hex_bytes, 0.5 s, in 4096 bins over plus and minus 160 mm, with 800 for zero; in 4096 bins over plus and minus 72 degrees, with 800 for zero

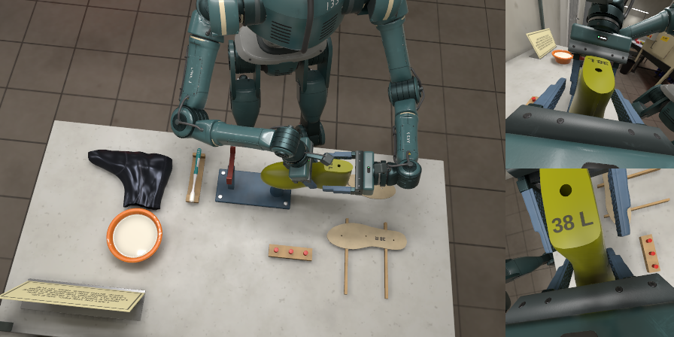R 213 1158 442, 46 89 -4, -11 1 -99, 61. L 247 1125 435, -97 21 10, 10 1 99, 85. Base. Camera 1346, 4 93 37, 100 -4 0

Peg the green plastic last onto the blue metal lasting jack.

80080080080080080088E7FA7FA86A80080F8013A3800800800
